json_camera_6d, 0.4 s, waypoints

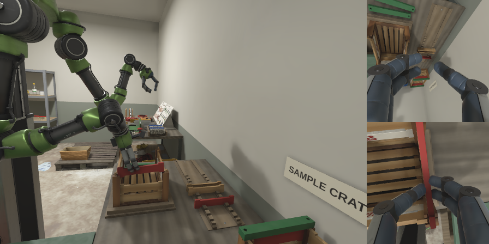R -192 175 702, 29 94 15, 22 9 -97, 2, tips 0 -10 144, 12 9 147, -12 10 146. L -199 -209 1156, 37 92 -17, 87 -27 40, 18, tips 0 18 145, 12 -17 146, -12 -17 146. Base. Camera 490, 6 -98 -18
{"right": {"position": [-0.192, 0.175, 0.702], "rotation": [0.932, -0.317, 0.178, 0.216, 0.089, -0.972], "gripper": 0.002, "thumb": [0.000, -0.010, 0.144], "index": [0.012, 0.009, 0.147], "middle": [-0.012, 0.010, 0.146]}, "left": {"position": [-0.199, -0.209, 1.156], "rotation": [-0.324, 0.295, 0.899, 0.872, -0.275, 0.405], "gripper": 0.018, "thumb": [0.000, 0.018, 0.145], "index": [0.012, -0.017, 0.146], "middle": [-0.012, -0.017, 0.146]}, "base": [0.000, 0.000, 0.000]}

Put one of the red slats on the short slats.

{"right": {"position": [-0.192, 0.180, 0.704], "rotation": [0.943, -0.274, 0.190, 0.220, 0.084, -0.972], "gripper": 0.000, "thumb": [0.000, 0.016, 0.129], "index": [0.012, -0.015, 0.133], "middle": [-0.012, -0.014, 0.133]}, "left": {"position": [-0.199, -0.209, 1.156], "rotation": [-0.325, 0.295, 0.899, 0.872, -0.275, 0.405], "gripper": 0.018, "thumb": [0.000, 0.018, 0.145], "index": [0.012, -0.016, 0.146], "middle": [-0.012, -0.017, 0.146]}, "base": [0.000, 0.000, 0.000]}
